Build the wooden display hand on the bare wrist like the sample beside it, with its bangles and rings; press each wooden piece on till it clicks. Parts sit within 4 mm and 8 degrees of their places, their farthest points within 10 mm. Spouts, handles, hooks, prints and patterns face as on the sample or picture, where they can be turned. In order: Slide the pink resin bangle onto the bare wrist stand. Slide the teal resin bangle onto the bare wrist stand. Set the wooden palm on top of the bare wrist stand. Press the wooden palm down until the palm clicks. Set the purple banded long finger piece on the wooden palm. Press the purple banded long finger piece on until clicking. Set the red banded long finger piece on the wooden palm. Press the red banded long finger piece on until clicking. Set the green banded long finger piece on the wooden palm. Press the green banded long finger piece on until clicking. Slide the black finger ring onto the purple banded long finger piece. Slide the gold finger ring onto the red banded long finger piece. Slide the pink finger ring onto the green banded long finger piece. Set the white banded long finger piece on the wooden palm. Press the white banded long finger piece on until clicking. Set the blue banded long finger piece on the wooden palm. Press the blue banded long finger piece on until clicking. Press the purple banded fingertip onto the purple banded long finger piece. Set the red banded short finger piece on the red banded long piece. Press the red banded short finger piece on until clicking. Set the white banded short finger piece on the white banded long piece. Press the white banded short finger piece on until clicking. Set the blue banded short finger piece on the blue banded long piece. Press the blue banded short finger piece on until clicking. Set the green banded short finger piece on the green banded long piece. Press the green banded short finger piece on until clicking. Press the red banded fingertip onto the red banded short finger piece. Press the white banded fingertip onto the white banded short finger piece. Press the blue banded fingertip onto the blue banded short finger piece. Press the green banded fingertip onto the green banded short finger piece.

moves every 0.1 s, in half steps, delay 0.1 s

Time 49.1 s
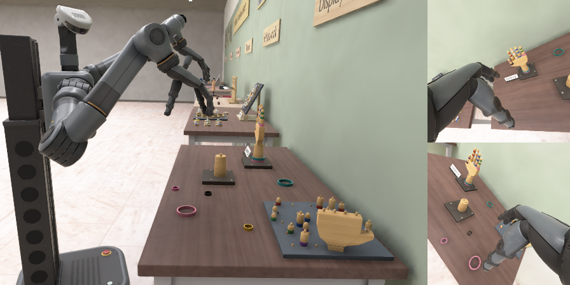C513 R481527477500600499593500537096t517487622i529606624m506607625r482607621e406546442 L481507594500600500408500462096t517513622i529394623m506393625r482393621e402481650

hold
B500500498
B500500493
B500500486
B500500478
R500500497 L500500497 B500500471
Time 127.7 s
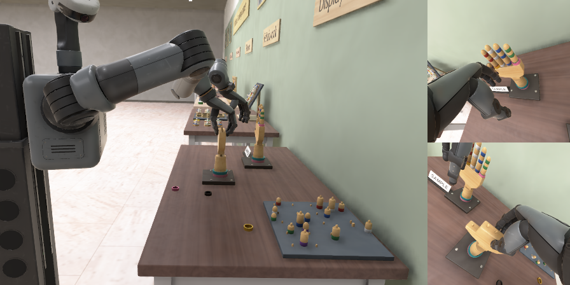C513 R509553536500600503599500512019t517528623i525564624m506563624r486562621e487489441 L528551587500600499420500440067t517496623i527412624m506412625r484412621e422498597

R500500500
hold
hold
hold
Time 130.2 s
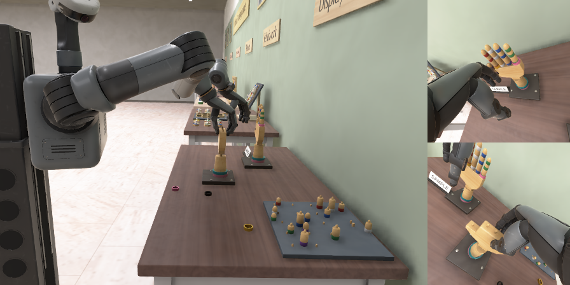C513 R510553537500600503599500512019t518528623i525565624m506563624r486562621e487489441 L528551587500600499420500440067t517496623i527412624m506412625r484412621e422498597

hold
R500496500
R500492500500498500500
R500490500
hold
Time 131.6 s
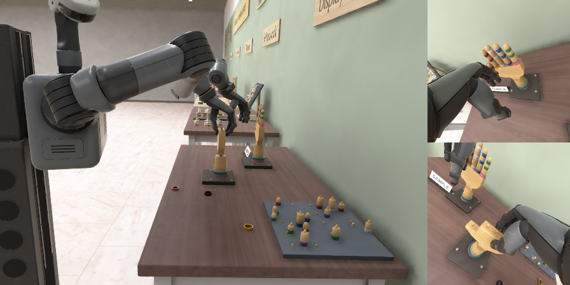C513 R509554537500600503599500513019t518528623i525564624m506563624r486562621e487490441 L528551587500600499420500440067t517496623i527412624m506412625r484412621e422498597

R500508500
R499508499
R499508499
R500512500
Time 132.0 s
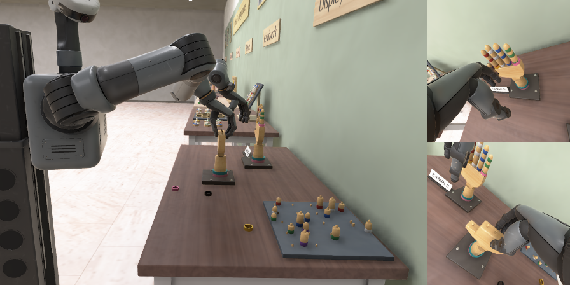C513 R509555537500600503599500513019t518528623i525564624m506563624r486562621e488490441 L528551587500600499420500440067t517496623i527412624m506412625r484412621e422498597

R500516500
R500500500
hold
hold
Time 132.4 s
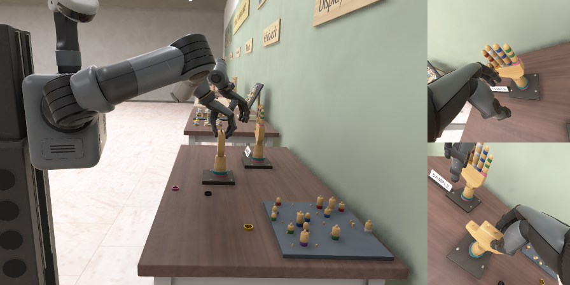C513 R509555537500600503599500513019t518528623i525564624m506563624r486562621e488491441 L528551587500600499420500440067t517496623i527412624m506412625r484412621e422498597

R499500499
hold
hold
R501506499
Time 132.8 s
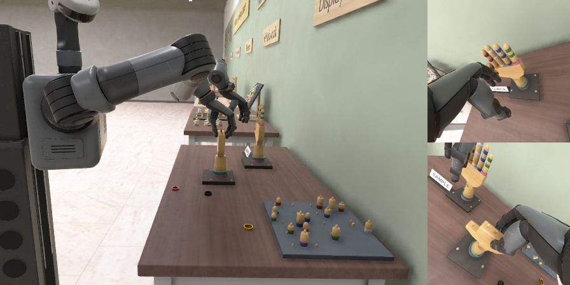C513 R509555537500600503599500513019t518528623i525564624m506563624r486561621e488491441 L528551587500600499420500440067t517496623i527412624m506412625r484412621e422498597

R501510499
hold
R500510500
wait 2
R500514500
R500518500
hold
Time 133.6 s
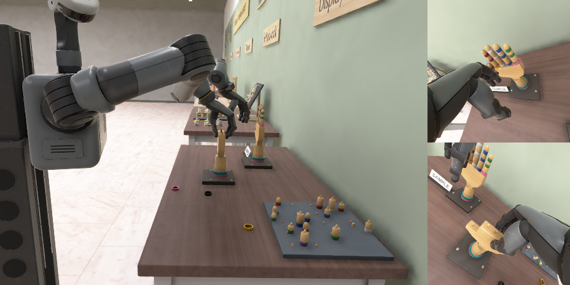C513 R509556537500600503599499513019t518528623i525564624m506563624r486561621e488491441 L528551587500600500420500440067t517496623i527412624m506412625r484412621e422498597

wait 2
R500522497
R500526497
Rt503531487i499484494m500491497r500496499
hold
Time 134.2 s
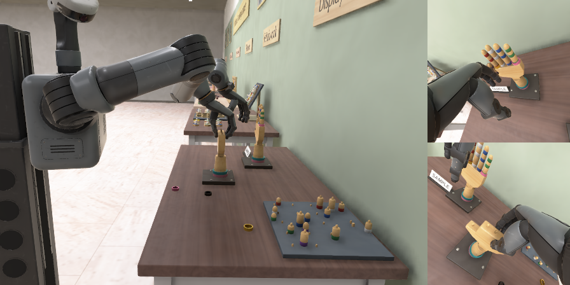C513 R509556537501600504599499513019t518528623i525564624m506563624r486561621e488491441 L528550587500600500420500440067t517496623i527412624m506412625r484412621e422498597

R501526499
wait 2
R499516499
R499508499t502524492i499488496m500493498r500497499
R500508500t500508498i500496499m500497499r500499500
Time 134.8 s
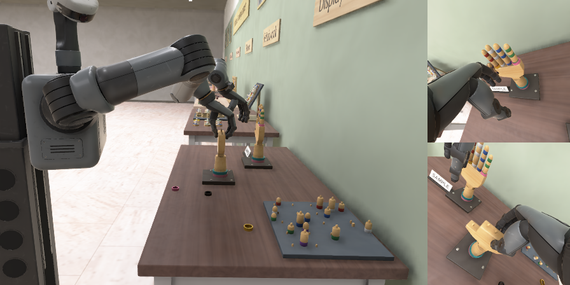C513 R509556537500600503599499513019t518528623i525564624m506563624r486561621e488491441 L528551587500600500420500440067t517496623i527412624m506412625r484412621e422498597

Rt500499500i500501500m500501500r500501500
Rt500499500i500501500
Rt500499500i500502500m500502500r500502500
Rt500498500i500502500m500502500r500503500
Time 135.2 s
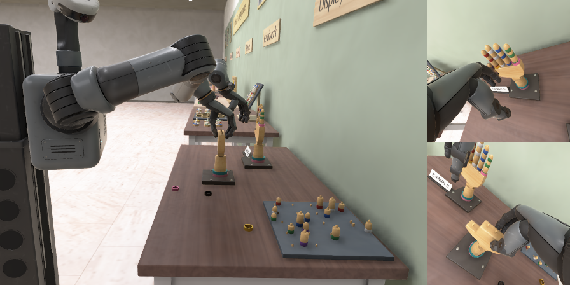C513 R509556537500600503599500513023t518525623i525566624m506564624r486562621e488491441 L528551587500600499420500440067t517496623i527412624m506412625r484412621e422498597

R499502499t500498500i500503500m500503500r500504500
R500484500t499494500i501507500m500508500r499510500
R503464500497502500500t499495500
R511456497i500504500
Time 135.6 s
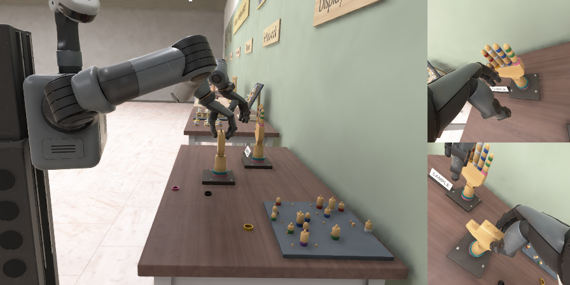C513 R509554537499600503599500513032t518522623i526571624m506570624r485569621e487490441 L528551587500600499420500440067t517496623i527412624m506412625r484412621e422498597

R520460493497500500500e494482495
R534478490r500501500e497488492
R538496488499500499500
R521506495
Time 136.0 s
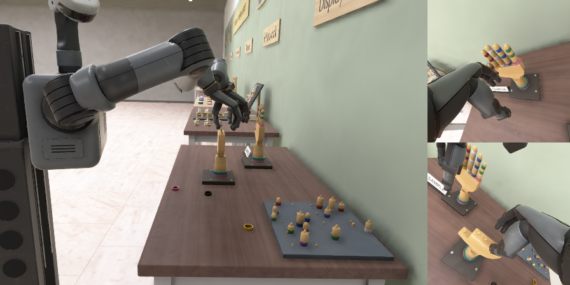C513 R514548535500600501599500512037t517519623i526574624m506573624r485573621e487488439 L528551587500600499420500440067t517496623i527412624m506412625r484412621e422498597

R503510500
R493514502
R494520500t500501501
R497530500
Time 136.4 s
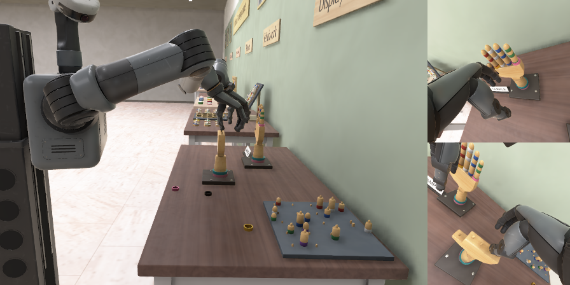C513 R515549535500600501599499512036t516521623i526574624m506573624r485574621e487489440 L528550587500600499420500440067t517496623i527412624m506412625r484412621e422498597

R499538499t501499501
R500540500t501498501
R500540500
Rt501496502
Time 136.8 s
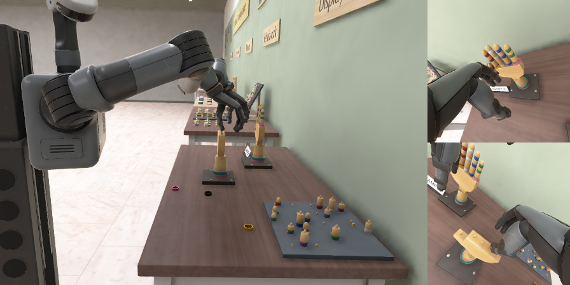C513 R515549535500600502599500512034t516523623i526574624m506573624r485574621e488489440 L528550586500600500420500440067t517496623i527412624m506412625r484412621e422498597

Rt502495502
R501536499496500499500
R501520499t502494501
R501502499t502494501
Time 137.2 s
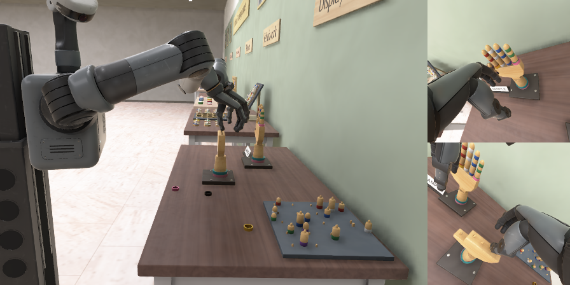C513 R515549535499600501599501512034t517523624i526574624m506573624r485574621e487489440 L528550586500600500420500441067t517496623i527412624m506412625r484412621e422498597

R500488500t501493501
R497476500
R497466500t499501500
R499468499501500499500t499503499e493482499
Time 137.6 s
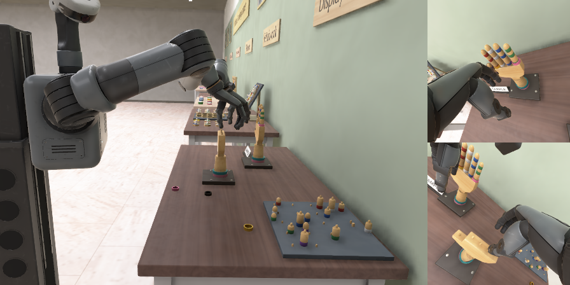C513 R515544535500600500599500512040t518516624i526574624m506573624r485574621e487487439 L528551587500600499420500440067t517496623i527412624m506412625r484412621e422498597

R500482500
hold
hold
hold
hold
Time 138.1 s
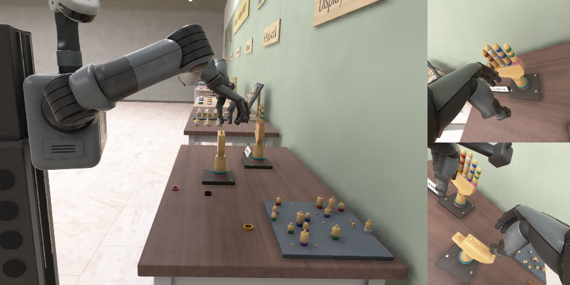C513 R515542535500600500599500512037t517520623i526574624m506573624r485574621e486486439 L528551587500600499420500440067t517496623i527412624m506412625r484412621e422498597

Rt500497501i500505502m500502501r500499500
Rt499487502i501515503m500511502r501489495
Rt500477500i502522501m500522502r502471476
Rt500473498i503526497m500529500r502468457
Rt501479497m500524499r501480457
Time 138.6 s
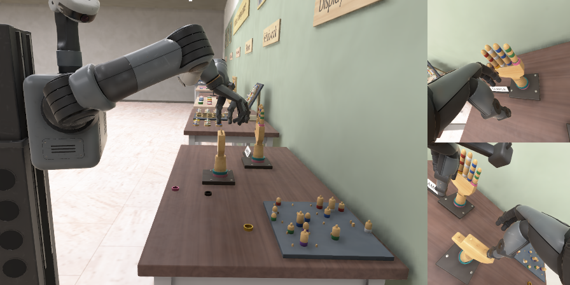C513 R515542535500600500599500512078t517499624i528595626m506593626r487546598e486486439 L528551587500600499420500440067t517496623i527412624m506412625r484412621e422498597

Rm500514498r500493472
Ri500504499r500500486
Rr500500493
R501500496t500502501i499493502m500498500 L499500501t500498500i500501500m500501500r500501500
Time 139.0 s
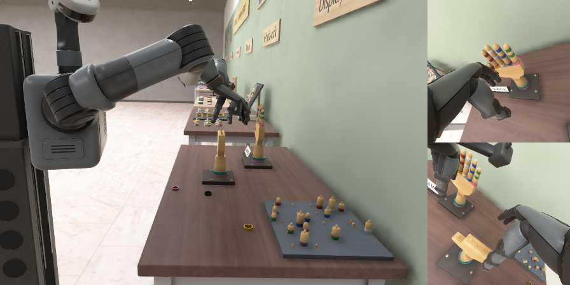C513 R515542535500600500599500512096t517488622i529606623m506607625r487540568e486486439 L528551587500600499420500440067t517496623i527412624m506412625r484412621e422498597

R506498481500498500500t500508502i499486502m500492500 L496500513
R513496465500494500500t500511501i499485501m500488500 L493498529
R520496442500490500500t499511501i499489500m500488500 L489498550
R525498422500488500500t499512500i499491499m500488500 L486498566
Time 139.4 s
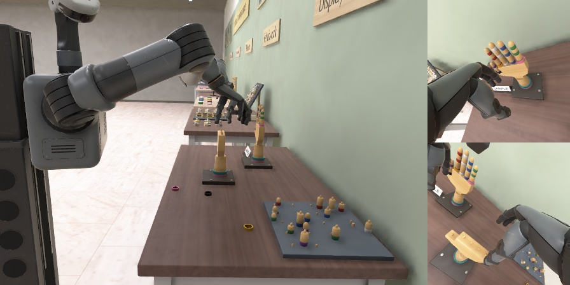C513 R518542528500600500599500516079t517498624i528590625m506596625r487540567e487486431 L527551593500600499420500440065t517494623i527413624m506413625r484412621e420498598

R530502408500486500500t500511500i499489500m500488500e496500401 L482498573
R533506402500484500500t500511500i499489500m500488500e488504397 L480498572
R533508402500482500500t500511500i499488500m500488500e483512397 L484498559
R533512402500482500500t500510500i499488500m500488500e477516400 L492500541
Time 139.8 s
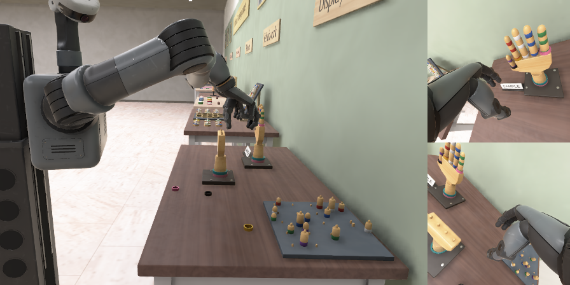C513 R525543507501600500596499528052t517511624i526578625m506582625r487540567e485487408 L523550608500600499420499441065t517494623i527413624m506413625r484412621e414500600

R535518402500480500500t500510500i499488500m500488500e470518405 L497498521
R535522402500480500500t500509500i499494500m500488500e465520414
R533524402500480500500t500510500i500496500m500495500e460520420
R531526404500480500500t500502500e457518428
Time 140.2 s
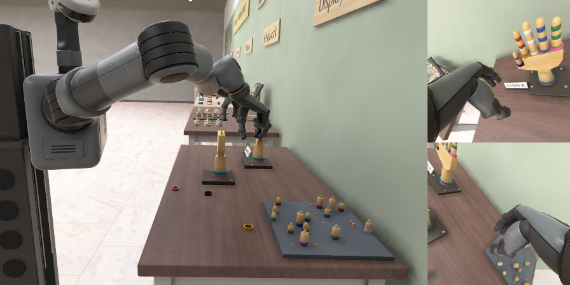C513 R533547485501600501590499543029t517522624i525567625m506568625r487540567e477492388 L522550611500600499420500441065t517494623i527413624m506413625r484412621e414500600

R531530407500480500500t500506499i500495499m500496499r500500499e458516437
R531532407500478500500t500502500i500499500m500498500r500500501
R533534405500478500500t500506499i500497499m500497499r500500499 L500502500
R533536408500480500500t501515496i500494498m500494498r500500498
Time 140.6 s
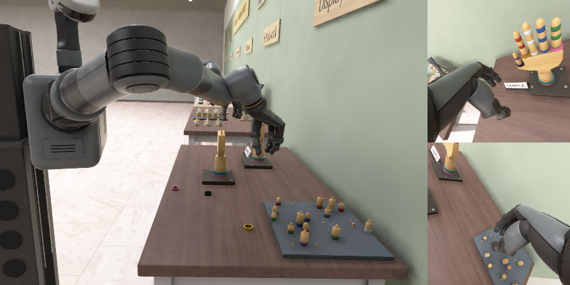C513 R540554465500600501582499557022t517527624i525564625m506566624r487540567e468495376 L522550611500600500420500440065t517494623i527413624m506413625r484412621e414499600

R531540409500480500500t500502500i500501500m500499500r500501500
R531542409499480499500t500497501i500504501m500501501r500500501
R530544411499480499500
R530546411499480499500
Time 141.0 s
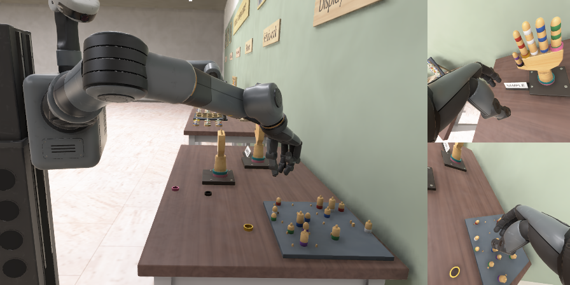C513 R547564445500600501572499569020t517529623i525566625m506565624r487540567e463498370 L522550611500600500420500440065t517494623i527413624m506413625r484412621e414500600

R530550414499482499500m500501500
R530552417499484499500e503510500
R529552421499484499500
R525548428499486499500
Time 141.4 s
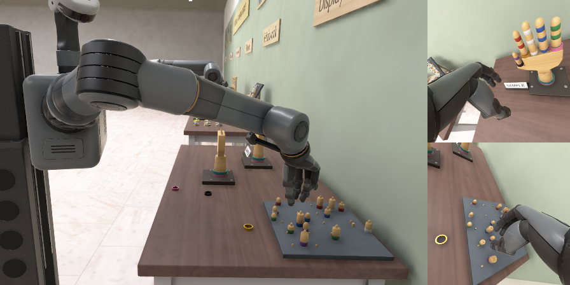C513 R554575426500600501563499578022t517527624i525566625m506566624r487540567e463501369 L522550611500600500420500440065t517494623i527413624m506413625r484412621e414500600

R519542444499490501500
R514530461500492500500
R506514481
hold
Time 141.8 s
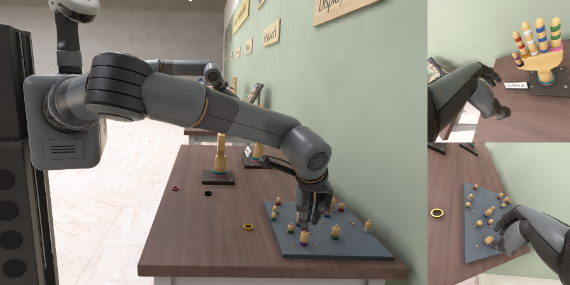C513 R557582418500600501558499582022t517527624i525566625m506566624r487540567e465505370 L522550611500600500420500440065t517494623i527413624m506413625r484412621e414500600

hold
hold
R496510502497500500500
R493518505
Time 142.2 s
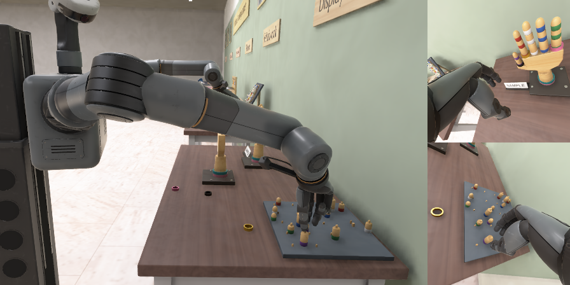C513 R557583418500600500558500582022t517527624i525566625m506566624r487540567e465505370 L522550611500600500420500440065t517494623i527413624m506413625r484412621e414500600

R493526505
R494530503t500503500i500497500m500497500
R497530503t500506500i499495500m500495500
R500528500i499494500
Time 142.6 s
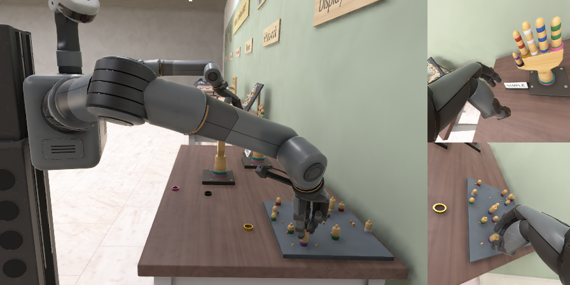C513 R556589419500600500558500582018t517530624i525564625m506564625r487540567e466507370 L522550611500600500420500440065t517494623i527413624m506413625r484412621e414500600

R500520500t500505500i499494500m500495500
R500510500t500505500i499494500m500495500
Rt500499500i500499500m500495500
Rt500504499i500498499m500499499
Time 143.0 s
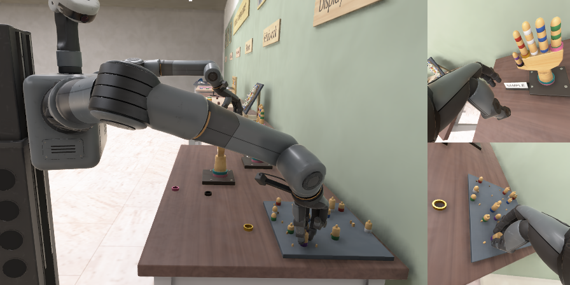C513 R556591419500600500558500582011t517532624i525559625m506559625r487540567e467508370 L522550611500600500420500440065t517494623i527413624m506413625r484412621e414500600

Rt501508497i500496498m500498498r500500498
Rt501512496i500495498r500500497
Rt501510497m500497499
R500500500r500500497
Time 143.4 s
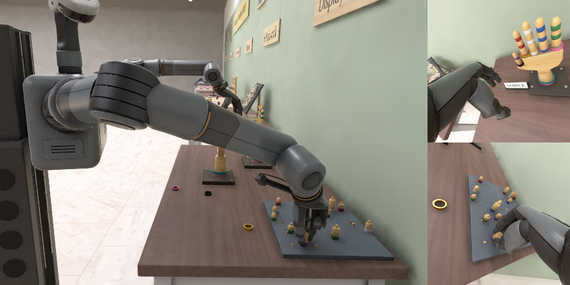C513 R556591419500600500558500582009t517534623i525559625m506560624r487540564e467508370 L522550611500600500420500440065t517494623i527413624m506413625r484412621e414500600

R500496500r500500497
R499488501
R496472510i500494498m500496498r500500497
R491456524500502500500
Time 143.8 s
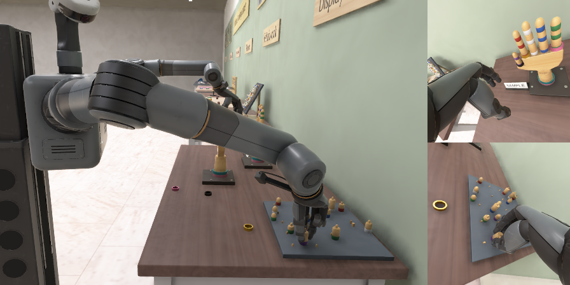C513 R555588419500600500558500581009t517534623i525560625m506560624r487540561e466507370 L522550611500600500420500440065t517494623i527413624m506413625r484412621e414500600

R482444549500506500500e489470498
R475438569500508500500r500501497e487466499
R472438580500506500500
R471442585501506501500
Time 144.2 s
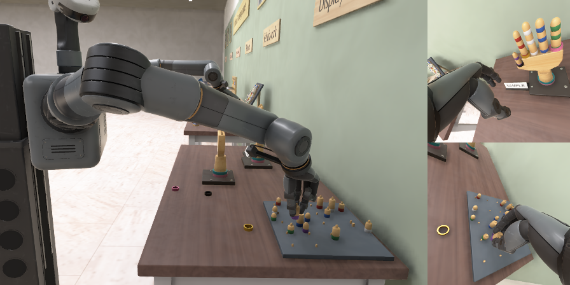C513 R551576433500600499562500579009t517534623i525559625m506559624r487541558e463501370 L522550611500600500420500440065t517494623i527413624m506413625r484412621e414500600

R470442586501508501500
R470444586500510500500r500501499
R470444589500510500500
R469444591501510501500
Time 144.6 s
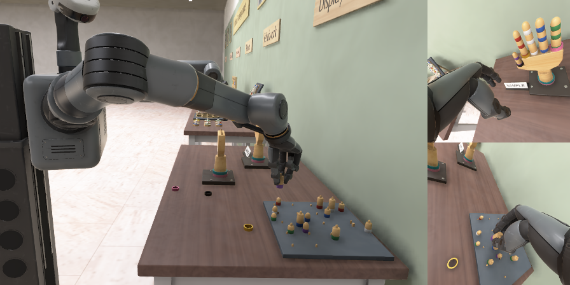C513 R544563452501600499567500574009t517534623i525559625m506559624r487542557e465497372 L522550611500600500420500440065t517494623i527413624m506413625r484412621e414500600

R470446589501510501500e522480526
R470448589501510501500e527476533
R469450591501510501500e530478538
R467452592500510500500e533480544
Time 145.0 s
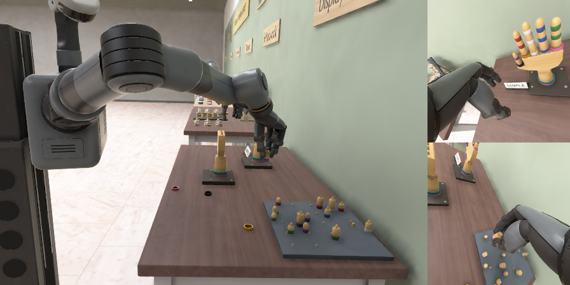C513 R537551472500600500573500569009t517534623i525559625m506559624r486542556e470493379 L522550611500600500420500440065t517494623i527413624m506413625r484412621e414499600

R469452593500510500500e535478551
R469452593500510500500e534476558
R469454591500510500500e531476561
R469456593500510500500e530476568
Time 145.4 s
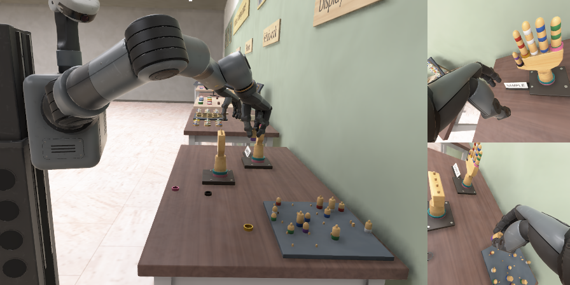C513 R530541492500600499578500563009t517534623i525559625m506559624r486542556e477488391 L522550611500600500420500440065t517494623i527413624m506413625r484412621e414500600

R467458595500510500500e529474575
R467462595500510500500e523474581
R467466598500510500500e518474587
R465470598500510500500e512478590
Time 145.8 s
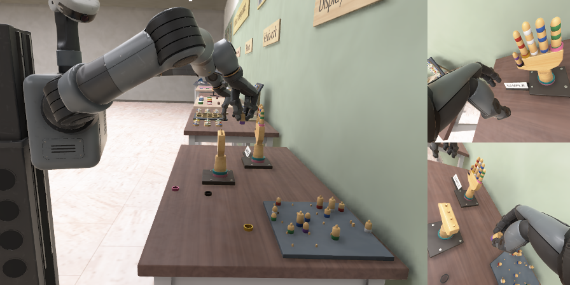C513 R522533513500600499583501556009t517534623i525559625m506559624r486542556e483482409 L522550611500600500420500440065t517494623i527413624m506413625r484412621e414500600

R463476599503510500500e508482594
R465484601501510499500e503486598
R466498599501508499500e499492599
R465516598500508500500e495500601
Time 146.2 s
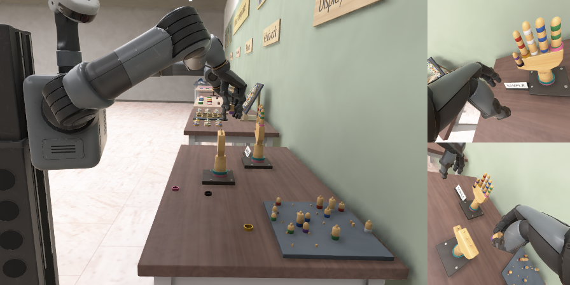C513 R514529535500600499587500550009t517534623i525559625m506559624r486542556e483479431 L522550611500600500420500440065t517494623i527413624m506413625r484412621e414500600

R468540588500508500500
R473562573501508499500
R482580549501508499500
R490584529501506499500e502530540
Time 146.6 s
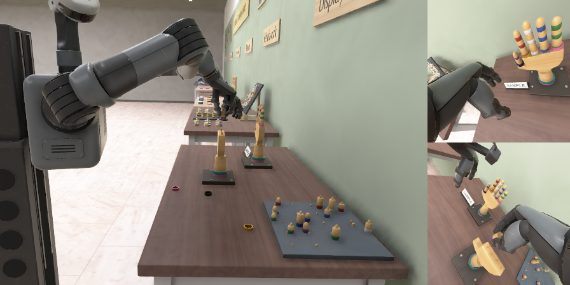C513 R508542551500600499590500544009t517534623i525559625m506559624r486542556e483484448 L522550611500600500420500440065t517494623i527413624m506413625r484412621e414500600

R493574513501504501500e502524524
R497556503501504501500
R500530500
hold
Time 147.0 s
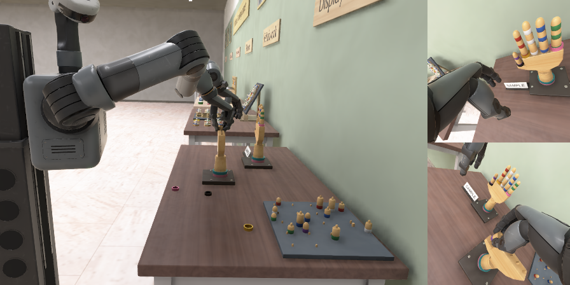C513 R508554553500600500591501542009t517534623i525559625m506559624r486542556e483488452 L522550611500600500420500440065t517494623i527413624m506413625r484412621e414500600

hold
hold
hold
R492482500
R484470499
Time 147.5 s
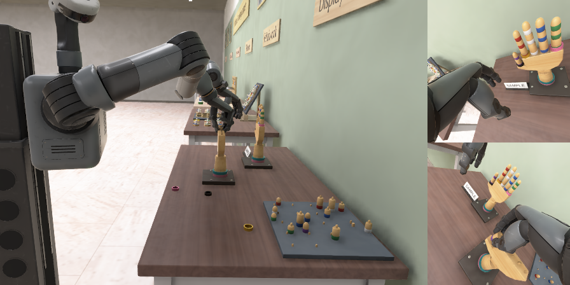C513 R507553554500600500591501542009t517534623i525559625m506559624r486542556e483488452 L522550611500600500420500440065t517494623i527413624m506413625r484412621e414500600

R483488498
R486514498
R493518499
R499508501
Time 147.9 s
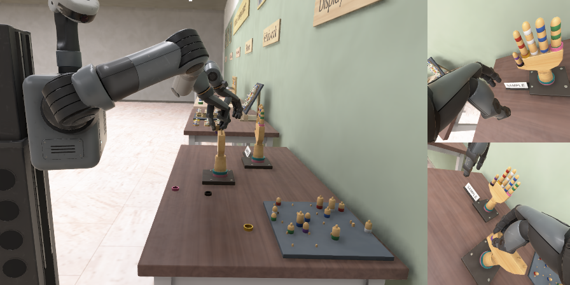C513 R504553553500600500591500542009t517534623i525559625m506559624r486542556e483487452 L522550611500600500420500440065t517494623i527413624m506413625r484412621e414500600

hold
hold
Rt502511497m500496498r500501500
R504500498t502513496i499493498m500495498
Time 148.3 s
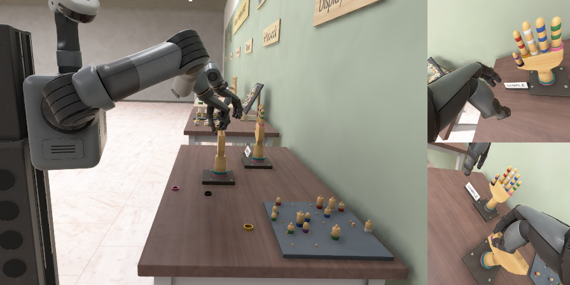C513 R504553553500600500591500542009t517534623i525559625m506559624r486542556e483487452 L522550611500600500420500440065t517494623i527413624m506413625r484412621e414500600

R510500498
R513500498
R511500500m500494498
R511498500
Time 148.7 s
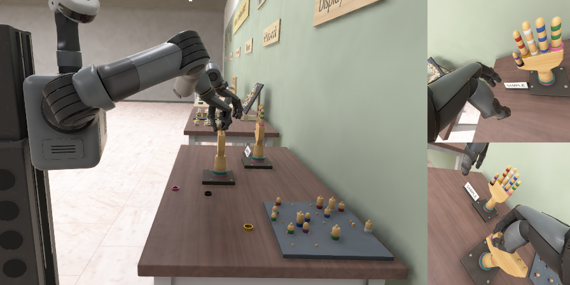C513 R506553553500600500591500542009t517534623i525559625m506559624r486543556e484488452 L522550611500600500420500440065t517494623i527413624m506413625r484412621e414500600

R511500500
R506504500
R500510500
R499510499
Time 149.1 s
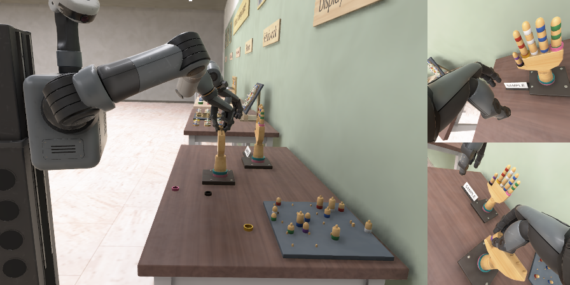C513 R508554553500600500591501542009t517534623i525559625m506559624r486543556e484489452 L522550611500600500420500440065t517494623i527413624m506413625r484412621e414500600

R499510499
R500510500
R500510500
R500510500
